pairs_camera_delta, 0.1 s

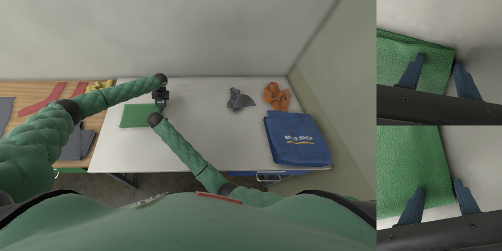R -188 -22 989, -10 2 99, 99 7 10, 46. L -194 -145 1070, -13 59 80, 99 6 11, 47. Base. Head 0 58. Camera 1674, 0 -52 -85

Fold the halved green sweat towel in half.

R: position x=-1 y=+0 z=+1 grip=-10 | L: position x=-1 y=+1 z=+1 grip=-7 | base forward=+0 left=+0 turn_left=+0.0 | head pan=+0.1 tilt=+0.0
